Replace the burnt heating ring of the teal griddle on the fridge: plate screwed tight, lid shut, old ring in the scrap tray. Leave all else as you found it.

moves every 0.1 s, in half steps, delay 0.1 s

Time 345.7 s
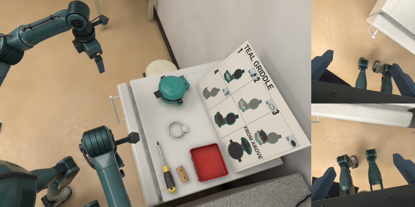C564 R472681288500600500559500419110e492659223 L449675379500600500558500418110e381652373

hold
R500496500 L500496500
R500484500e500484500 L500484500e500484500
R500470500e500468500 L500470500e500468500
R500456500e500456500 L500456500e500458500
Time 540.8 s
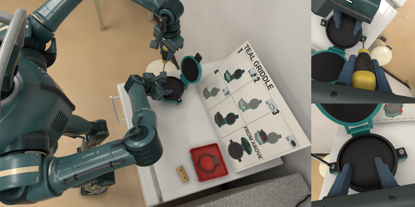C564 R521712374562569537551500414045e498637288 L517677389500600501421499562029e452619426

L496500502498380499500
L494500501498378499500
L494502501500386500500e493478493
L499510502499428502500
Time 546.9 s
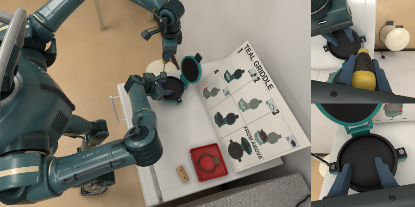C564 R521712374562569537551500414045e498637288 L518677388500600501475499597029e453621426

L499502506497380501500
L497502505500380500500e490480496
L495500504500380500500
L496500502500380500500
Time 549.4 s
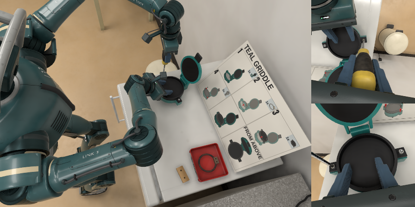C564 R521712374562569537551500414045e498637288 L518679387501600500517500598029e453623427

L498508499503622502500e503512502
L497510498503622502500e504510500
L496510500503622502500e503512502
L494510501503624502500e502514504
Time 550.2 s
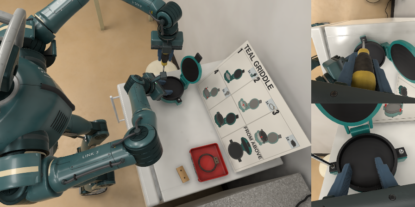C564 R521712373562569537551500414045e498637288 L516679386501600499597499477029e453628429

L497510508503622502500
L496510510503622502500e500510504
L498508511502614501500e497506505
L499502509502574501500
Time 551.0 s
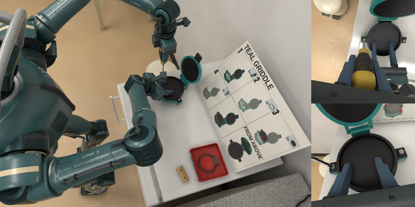C564 R521712374562569537551500414045e498637288 L515678387500600500546500411029e453630430

L509502496500382500500e503486492
L508502498500380500500e504484490
L508500498498378499500
L509500501498380499500
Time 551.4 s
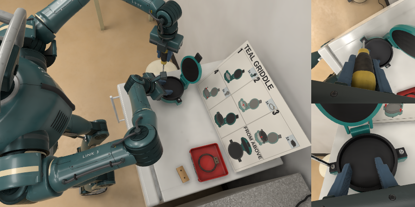C564 R521712374562569537551500414045e498637288 L516678386500600501597500476029e454627428

L508500503498380499500
L508502503499380502500e500484493
L507502504499380502500e501482491
L509500505500380500500e497482493
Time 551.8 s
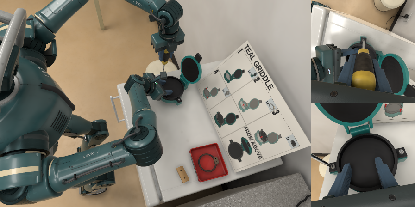C564 R521712374562569537551500414045e498637288 L517678387499600500574500567029e454624427

L506502506500380500500
L505502508500378500500
L502502508500378500500
L500500507500380500500
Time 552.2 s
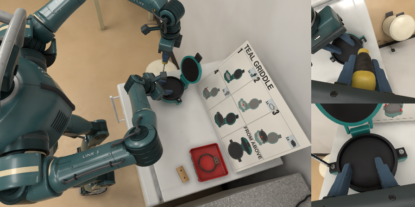C564 R521712374562569537551500414045e498637288 L518678388500600500507500600029e453622426

L500500507500380500500e492482497
L499500506500380500500
L497502505500380500500
L495502504498380499500
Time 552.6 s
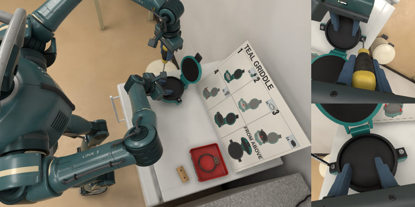C564 R521712374562569537551500414045e498637288 L517678389500600501428499570029e452618426

L495502504498380499500e491478495
L496500502499380502500
L497500501499386502500
L498502499500426500500
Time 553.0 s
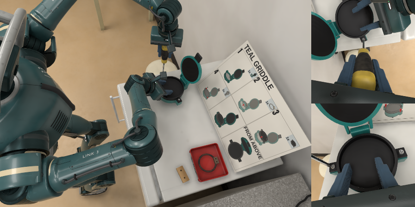C564 R521712374562569537551500414045e498637288 L516678390500600500400500491029e450614425

L500506500500472500500
L502510501
L502514501
L501512503
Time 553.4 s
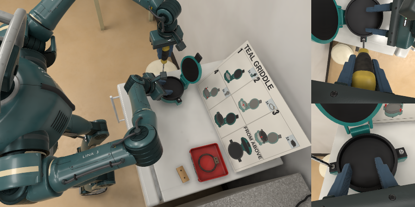C564 R521712374562569537551500414045e498637288 L516678389500600500405500469029e450614425

hold
hold
L505508503502548501500
L507508504502598501500
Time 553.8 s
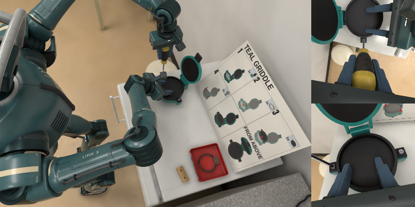C564 R521712373562569537551500414045e498637288 L516679389501600500404500472029e450615425

L508508503502622501500
L508508503502624501500e509516501
L507508500503624502500
L506508499503624502500
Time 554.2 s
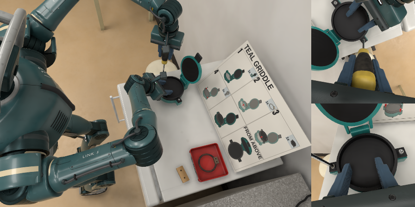C564 R521712374562569537551500414045e498637288 L517679389500600499416501554029e452619426

L506508499502624501500
L504508498502624501500
L502508497502624501500
L501508498503624502500e503512502
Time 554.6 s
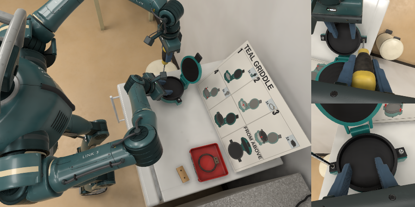C564 R521712374562569537551500414045e498637288 L518679388500600500488500599029e453623426

L499510497502622501500e503510502
L498510499503624502500
L497510498503624502500
L496510500503624502500
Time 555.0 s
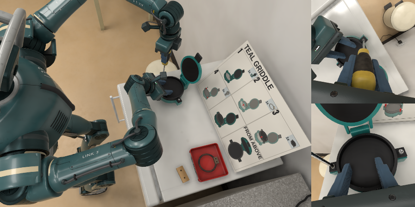C564 R521712373562569537551500414045e498637288 L518679386500600500569500573029e454625427

L494510501502624501500
L493510503502624501500
L494510506502624501500e499510506
L494510506503624502500e497506505
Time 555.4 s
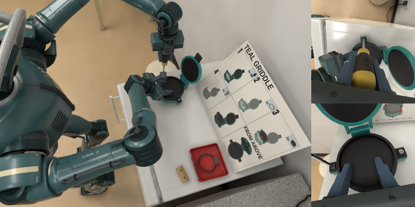C564 R521712373562569537551500414045e498637288 L516679386501600499600499494029e454628429

L496510507503626502500
L496510507503622502500
L497510508502594501500
L499510506502564501500
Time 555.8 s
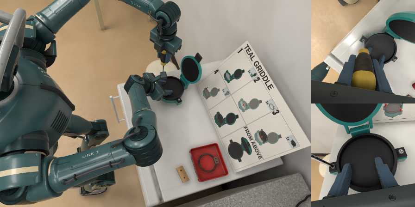C564 R521712373562569537551500414045e498637288 L515679386501600500562499421029e453630430

L500510507503548502500
L501510506503544502500
L500510507503544502500
L503502502500498500500
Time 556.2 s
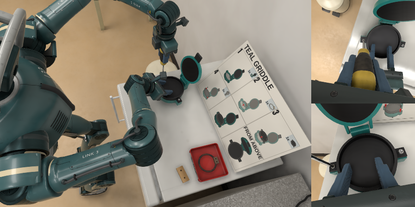C564 R521712373562569537551500414045e498637288 L515679387500600500534499406029e453631430

hold
hold
hold
hold
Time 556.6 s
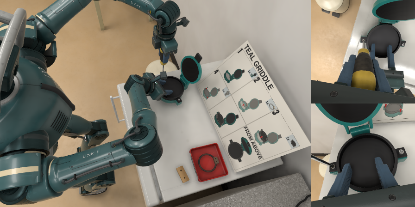C564 R521712374562569537551500414045e498637288 L515679387500600499538499407029e453631430

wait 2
L502500501
L502496501
L502490501
L502486501
L503484499
L504482500500496500500
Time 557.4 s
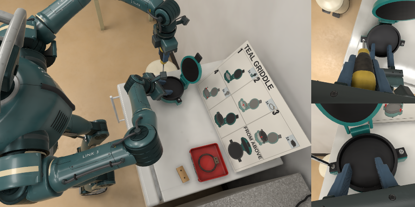C564 R521712374562569537551500414045e498637288 L515676387501600500538499407029e453630430

L511484497499476502500
L520490494499448502500
L530490490500420500500
L534488486500402500500e520480468
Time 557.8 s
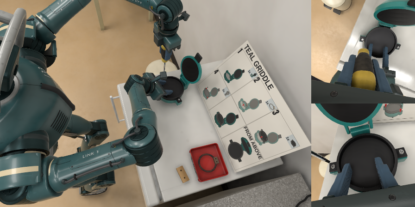C564 R521712374562569537551500414045e498637288 L517673386500600500560500420029e455628427

L534490483500390500500e522480464
L532494482500384500500e521486466
L526496481500382500500e517486468
L523498479500382500500e513486471
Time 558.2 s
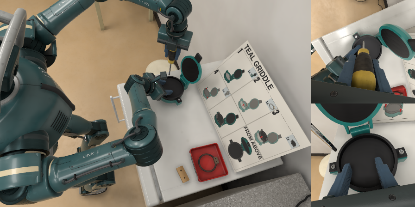C564 R521712374562569537551500414045e498637288 L524671382500600500599500487029e460625419

L520502479498382499500e514488473
L521502478498384499500e512490472
L520502479498384499500e515492472
L519502477499382502500e512490470
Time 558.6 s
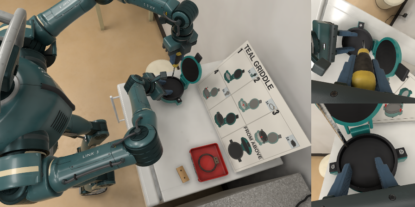C564 R521712374562569537551500414045e498637288 L528671378500600500576500566029e462622413

L518502478499382502500
L519502477500382500500
L520502479500382500500
L518502478498382499500
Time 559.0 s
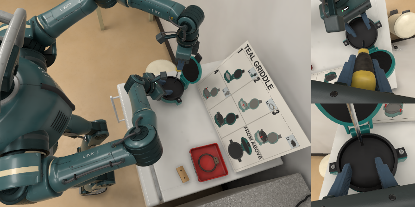C564 R521712374562569537551500414045e498637288 L531671373500600500500500600029e465621407

L518502478498382499500
L519502477500384500500
L521502478499382502500
L516502477499382502500e507492462
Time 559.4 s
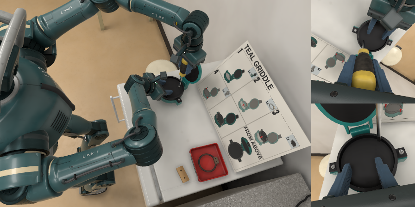C564 R521712374562569537551500414045e498637288 L535671368500600500425500567029e467620400

L508506479500382500500
L500508477500384500500
L490512478498386499500
L485512479497390501500
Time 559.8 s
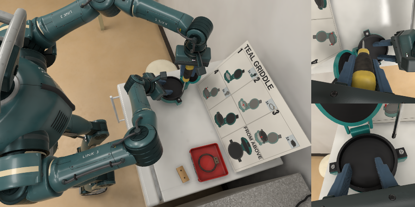C564 R521712374562569537551500414045e498637288 L536673363500600500401500488029e467618396

L483510482499408502500
L487510487499430502500
L494506491500460500500
hold
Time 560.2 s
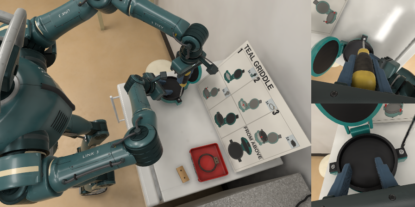C564 R521712374562569537551500414045e498637288 L532675359500600500425500434029e466615396

hold
L502502501499500502500
hold
hold
